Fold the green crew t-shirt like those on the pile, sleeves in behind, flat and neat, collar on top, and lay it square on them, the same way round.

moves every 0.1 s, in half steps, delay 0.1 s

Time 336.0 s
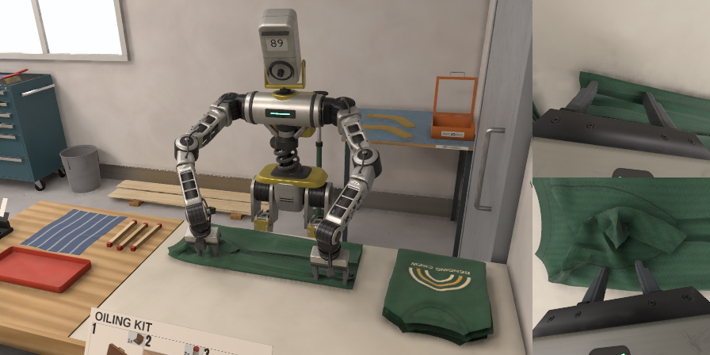C524 R441730602504593537599500488049e423647643 L544732563508596527404500529080e576649602

R502504526 L505504518
R504504527 L505502518
R504502527 L505502518
R502500526 L507500519
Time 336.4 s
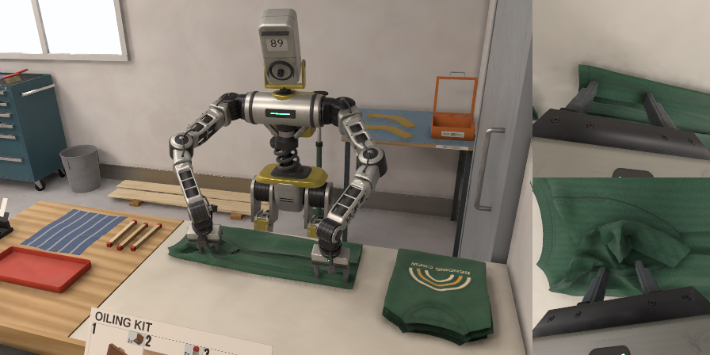C524 R442731607504593537599500488049e418646646 L545733566508596527404500529080e580648602

R502500526 L507500519
R503500528 L507500519
R504500527 L506500521500502500500
R502500526 L506500521
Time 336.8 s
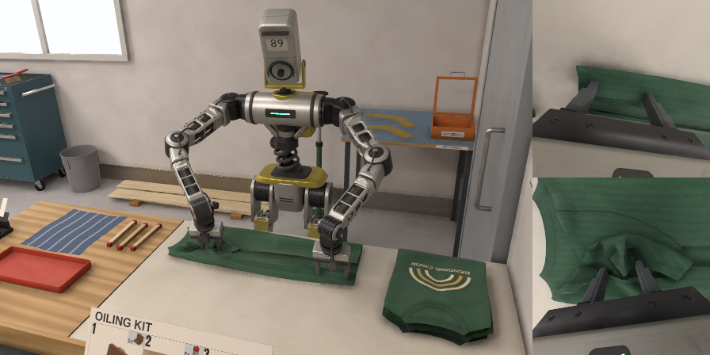C524 R442731613504593537599500488049e414645649 L546733570508596526404500529080e585647603

R504502527 L506500521500500500500e516490501
R502502526 L506500521
R502500526 L506500521
R502500526 L507500523
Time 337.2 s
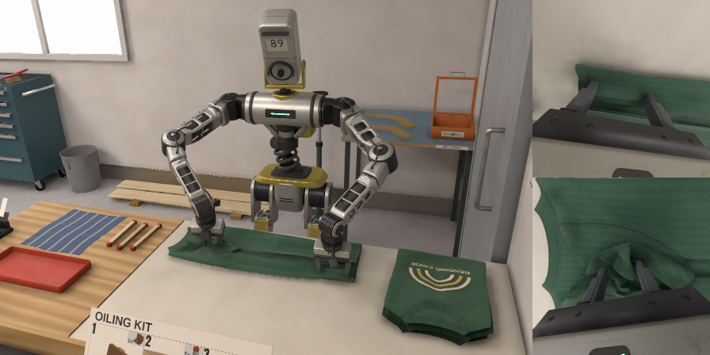C524 R443731619504593537599500488049e410644652 L547733575508596526404500529080e589646604

R504500527e486490512 L507500523
R502500526e489490507 L507500523
R503500522 L507502519
R503500518 L505502516
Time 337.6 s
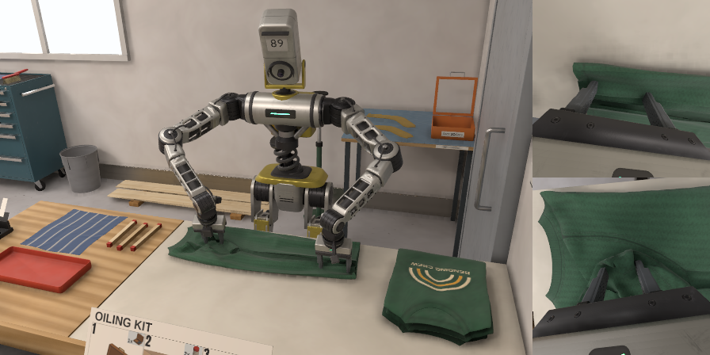C524 R443731624504593537599500488049e407643655 L549733580508596526404500529080e593645605

R502500513 L504500514
R501500509 L503500509
R500500506
hold
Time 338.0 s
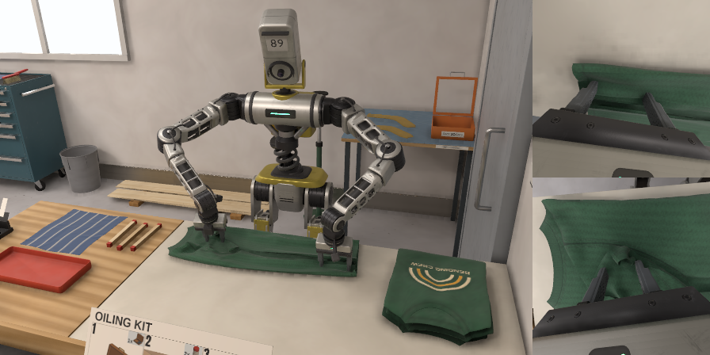C524 R444731627504593537599500488049e406642656 L550733582508596526404500529080e595645606

hold
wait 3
R501500503
R502500507
R504502514
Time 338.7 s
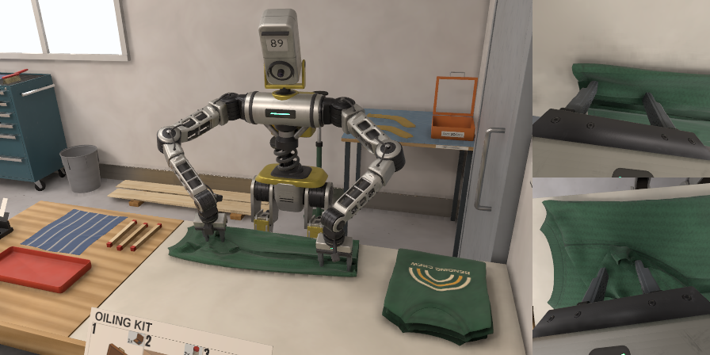C524 R444731627504593537599500488049e405642656 L550733582508596526404500529080e595645606

R504502520
R507500525
R508500528
R508500534
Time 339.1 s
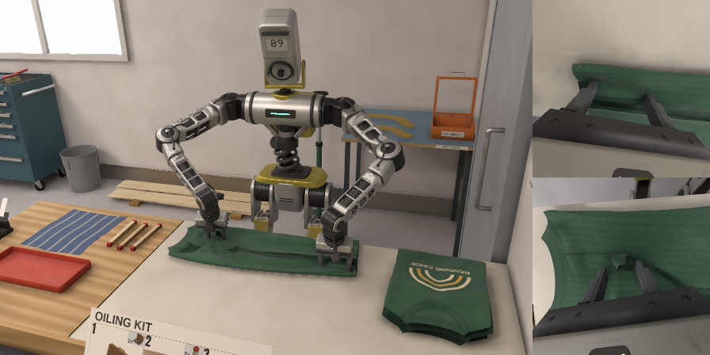C524 R445731632504593537599500488049e404642658 L550733582508596526404500529080e595645606

R507502538
R508500540
R508500540498500499500
R507496542494500500500
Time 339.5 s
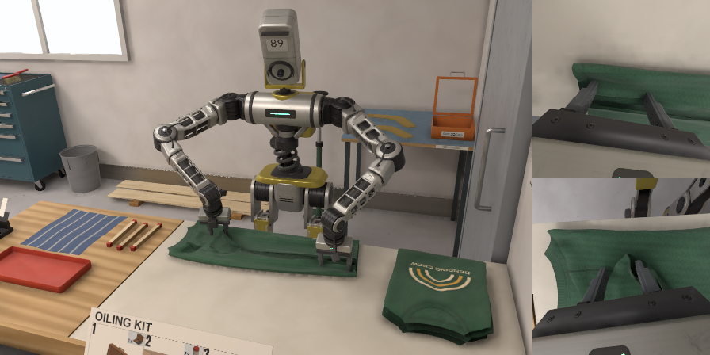C524 R447731640504593537599500488049e401642661 L550733582508596526404500529080e595645606

R505492542487500502500
R503486528483500501500
R499478516483500501500
R491470503482500503500
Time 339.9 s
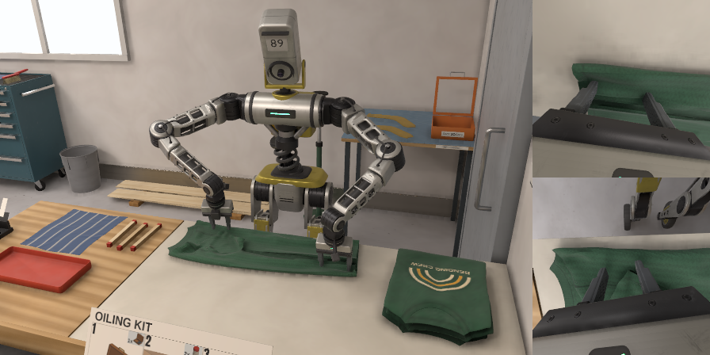C524 R448729647504596527599500488049e396640668 L550733582508596526404500529080e595645606

R485464495482500503500
R481460488482500503500
R478458484482500503500
R478464484482500503500
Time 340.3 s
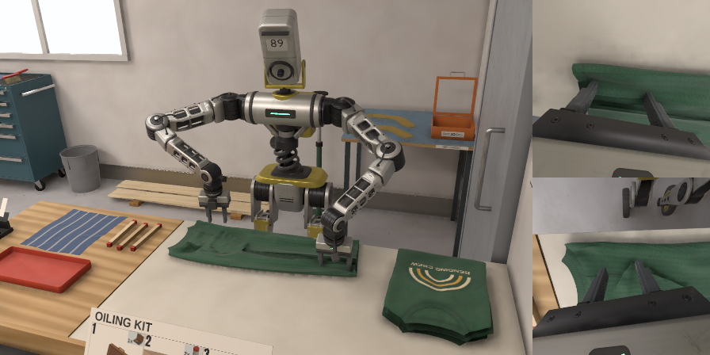C524 R444721646502599514599500488049e392635675 L550733582508596526404500529080e595645606

R478470483483500501500
R480474479485500501500
R478476476487500502500
R477478474487500502500e495482515
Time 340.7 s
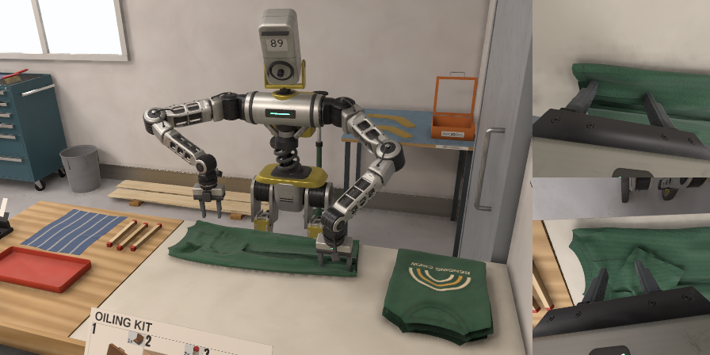C524 R440715642500600502599500488049e388631682 L550733582508596526404500529080e595645606

R476480469487500502500
R476482465487500502500
R476484465487500502500
R478486465487500502500
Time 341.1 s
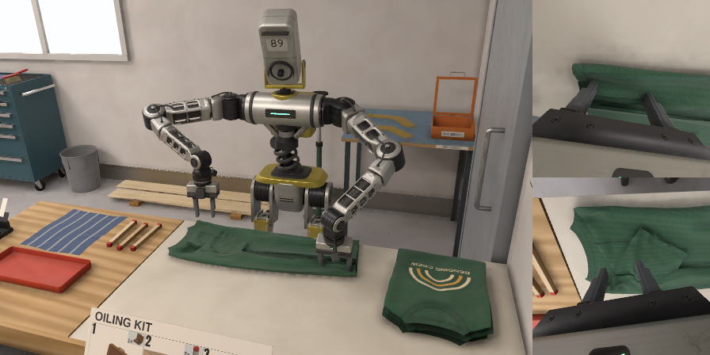C524 R434710635499600492599500488049e387628686 L550733582508596526404500529080e595645606

R481490469489500501500
R483494474491500501500
R486496479494500500500
R490498484496500501500
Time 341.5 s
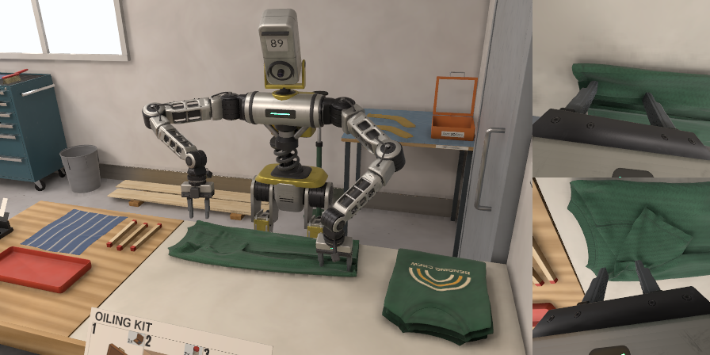C524 R430708629498599485599500489049e387628687 L550733582508596526404500529080e595645606

R494498487
R498500493497500501500
hold
hold
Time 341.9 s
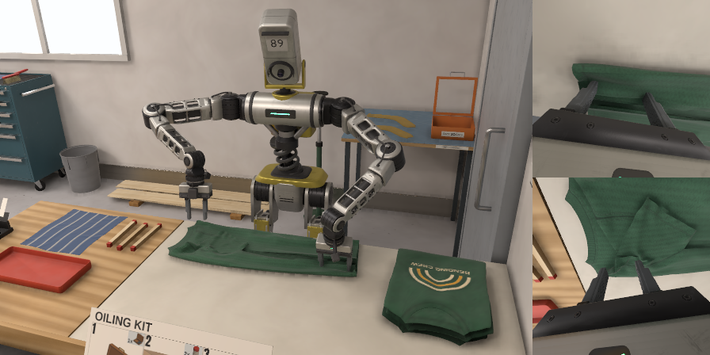C524 R429708627498598483599500489049e387628687 L550733582508596526404500529080e595645606

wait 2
L499502502
hold
L502504501
hold
L500504500
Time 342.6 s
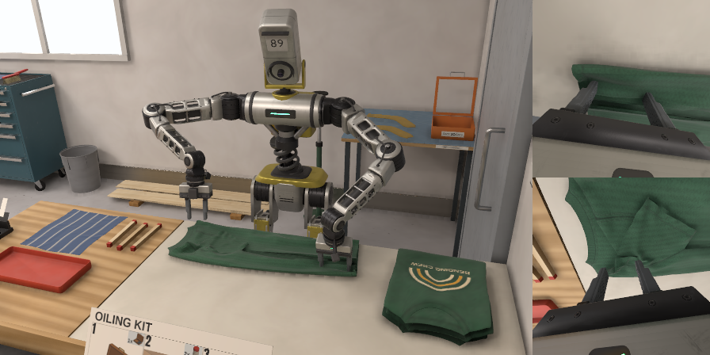C524 R429708627498598482599500488049e387628687 L550733582508596526404500529080e595645606

L499504497
L499504496
L497502491
L494502486
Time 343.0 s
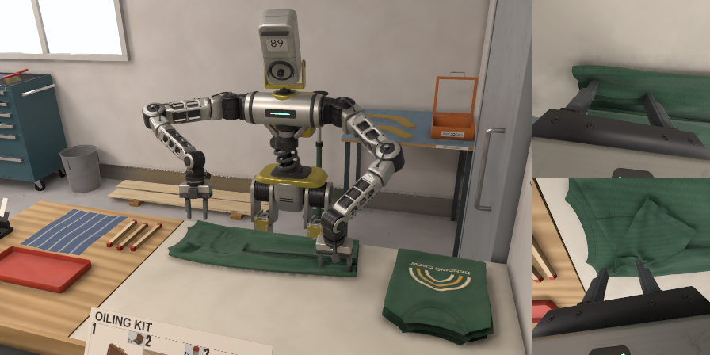C524 R429708627498598482599500488049e387628687 L550734582508596526404500529080e594645606

L494502479
L495502477
L493502475
L492502472
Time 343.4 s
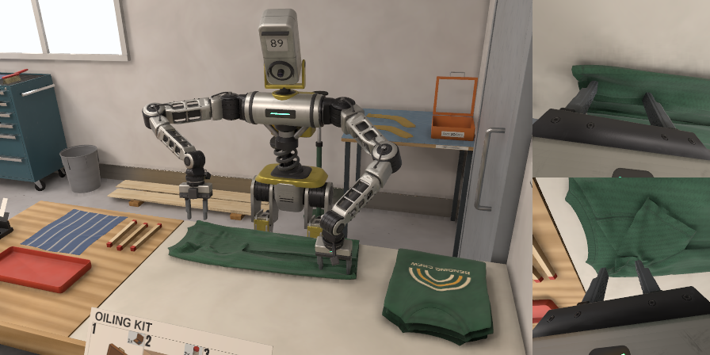C524 R429708627498598482599500488049e387628687 L549734578508596527404500529080e591646605

L490502472
L490502472
L490502472
L492504472
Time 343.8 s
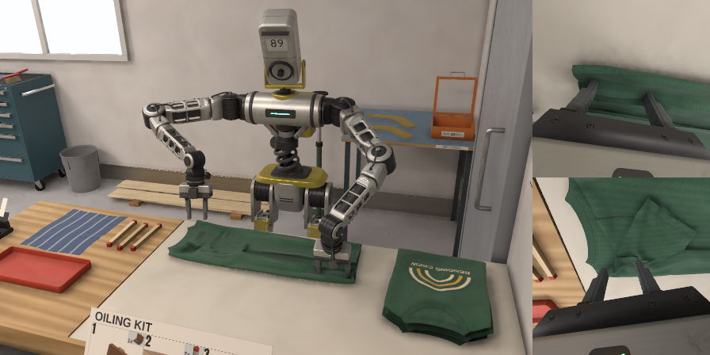C524 R429708627498598482599500488049e387628687 L547734573508596527404500529080e586647604

L492504472
L493502475
L493502477
L493504481
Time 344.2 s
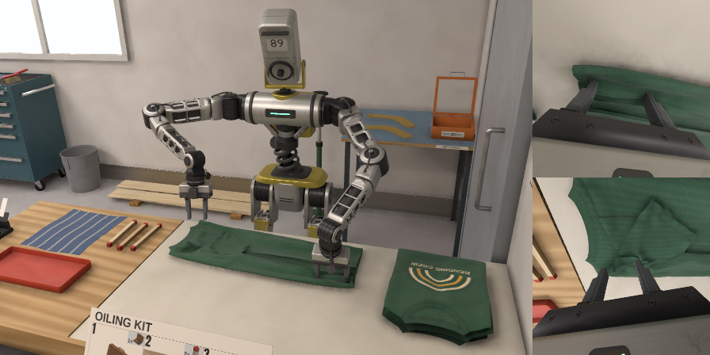C524 R429708627498598482599500488049e387628687 L545734567508596527404500529080e581648602

L496504486
hold
L499502496
hold
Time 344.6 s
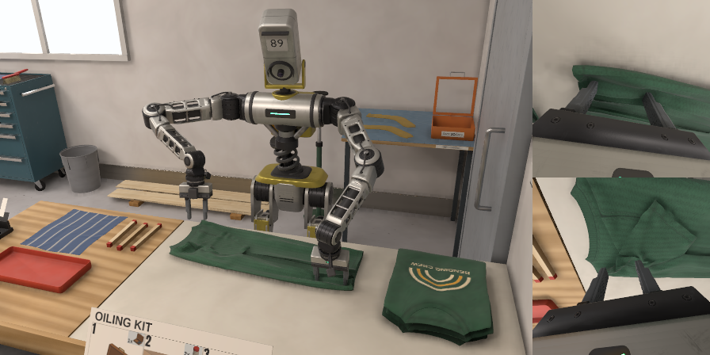C524 R429708627498598482599500488049e387628687 L544734564508596527404500529080e577649602

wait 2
R499500497500498500500 L501500498
R499500496502494501500 L501498498
R498500493502492501500 L501492498
R497502491502490501500 L500488500
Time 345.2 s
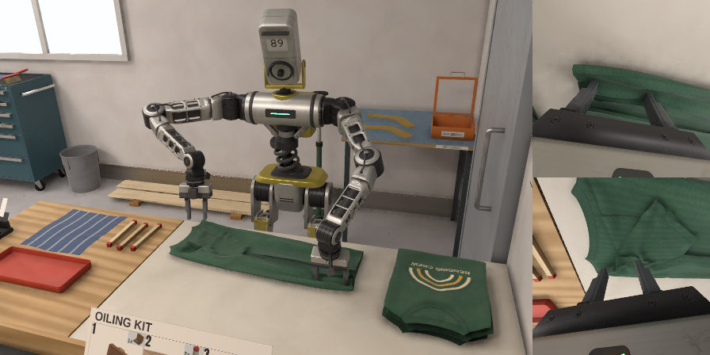C524 R429708626498598483600501490049e387628687 L544733564508596527404500529080e577648602

R497502489502488501500 L500484500
R498502487504484501500 L498482499
R497504484504482501500 L498480499
R495504484506478502496 L500480500500496500492
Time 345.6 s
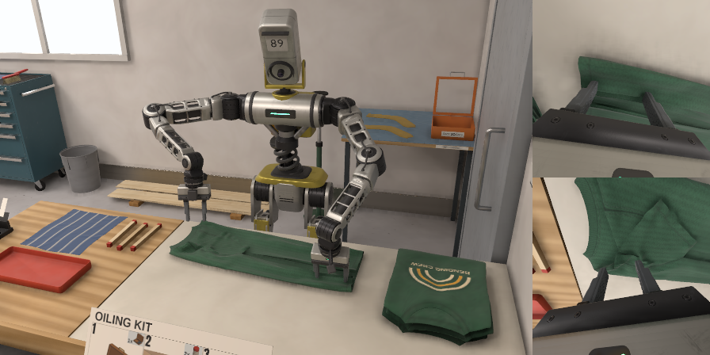C524 R429709624499599485600501500049e387627685 L544730564508596526404500529080e579647602

R495504484506474502500 L503482499497486497500
R495504482506470502495 L501482496496478494493
R495506484506466502500e507492477 L501484496496474494500
R495506484506466502494 L502484494496472494492
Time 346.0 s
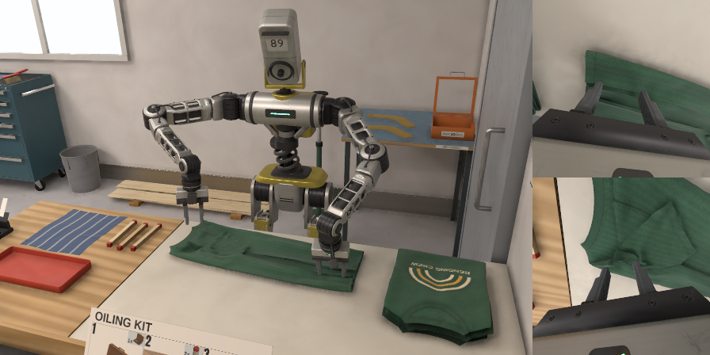C524 R428709620500599488598502518041e389627681 L544726563508597525402503520064e581644601

R493504483504466501500 L504484493496472494500
R495506484506466502496 L504484493496474494492
R495506484506466502500 L504486493496474494500
R495506484506466502494 L507488492496472494492
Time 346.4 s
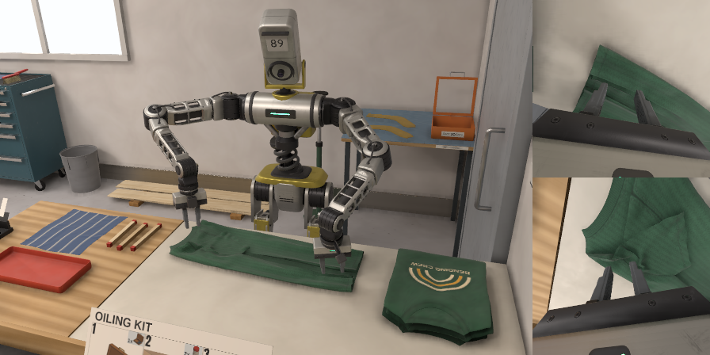C524 R426711617501600493590502543031e390627676 L545723562507597523400507500048e583642601

R492506485506468502500 L507490492496472494500
R494506486506468502496 L506492494496474494492
R496506486506466502500 L506494494496474494500
R496506486506466502494 L506496496496474494492
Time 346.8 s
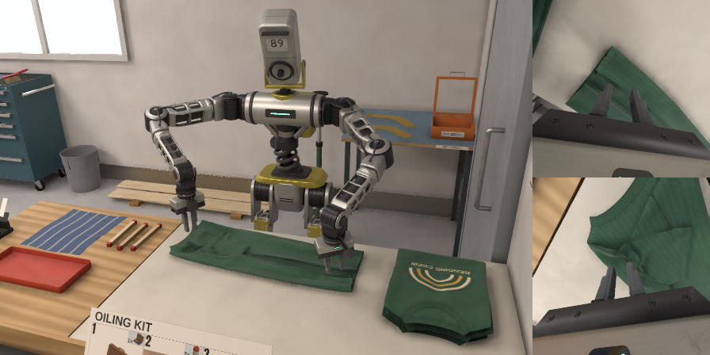C524 R425712613501600498577501564021e392627672 L546721561506598521403511479032e585641602

R495508488504468501500 L506498496496472494500
R495508488504470499495 L505498497496470494492
R495506488504470499500 L505500497496470494500
R497506489504470499500 L505500497496472494493
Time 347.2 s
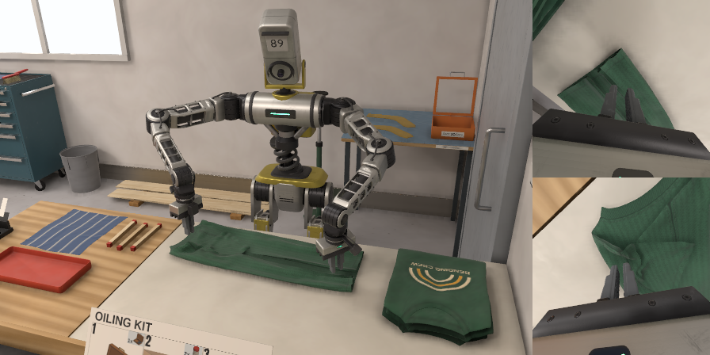C524 R424714611501600502559498580009e394628668 L548720560506598519410514459016e586640602

R497508491504470499500 L506502500495470496500
R497508491505472497491 L504500499495470496491
R497508489505472497500 L505502497497470497500
R495510488504472499500 L503502497497470495500
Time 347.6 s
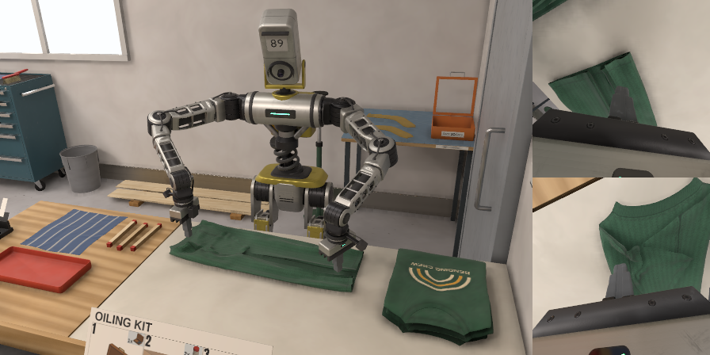C524 R424715608501600505540495591000e396630665 L549720559506598517422515440000e588640602

R497510491504470499500e512500483 L504504499496470494500
R496508492504470499500 L504504499495470496500
R496508492504472499500 L505504497495470496500
R496510492505472497500 L505504497497472495500
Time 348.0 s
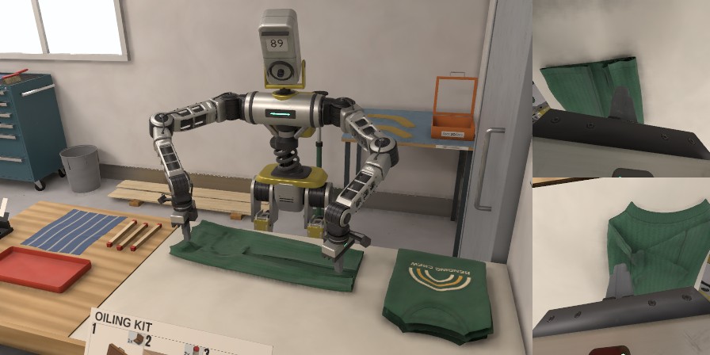C524 R423717606500600509519491598000e399630662 L550721559505599515438515423000e589640603

R498510493505474497500 L503504499497474495500
R498508493504478499500 L503504499497478497500
R499506496504482499500 L503506499497482497500
R499504496503484499500 L503504499497484497500
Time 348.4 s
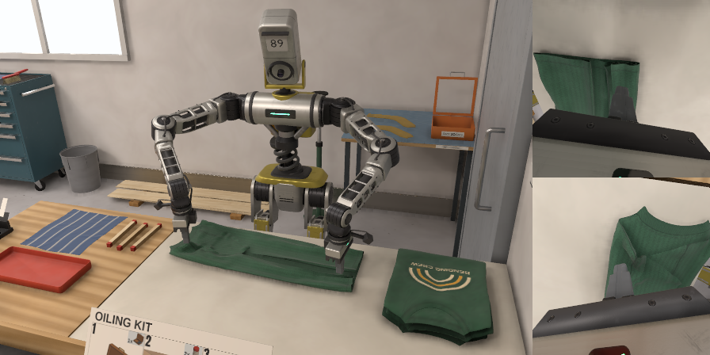C524 R422719605500599513500487599000e401632659 L550722559506599514454515412000e590640603

R499504497500488500500 L502504501498488499500
R498502499500494500500 L502502501500492500500
R500502500 L500500500500496500500
R500500500500498500500
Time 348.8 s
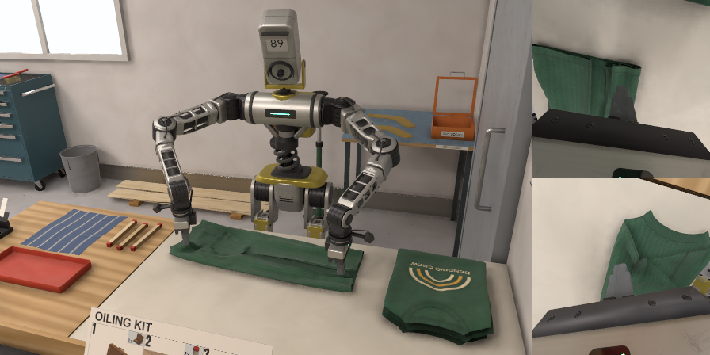C524 R422720604499599514491486599000e402633658 L551722558506599513463514408000e590640603

R500500500
hold
hold
R500504500
